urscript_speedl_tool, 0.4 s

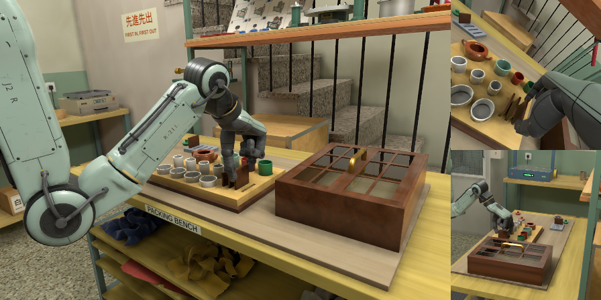R 27 266 704, 0 100 1, 64 -1 77, 32, tips 20 21 148, 20 90 150, 8 54 76, -13 51 67. Base. Camera 351, -2 29 96, 100 5 0

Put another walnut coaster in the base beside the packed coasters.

speedl(in_tool([0.000, 0.000, 0.019, 0.00, 0.00, 0.00]), a=5)
rq_move(217)
set_thumb([0.000, 0.000, 0.000])
set_index([0.000, 0.000, 0.000])
set_middle([0.000, 0.000, 0.000])
set_ring([0.000, 0.000, 0.000])
set_base([0.000, 0.000, 0.000])
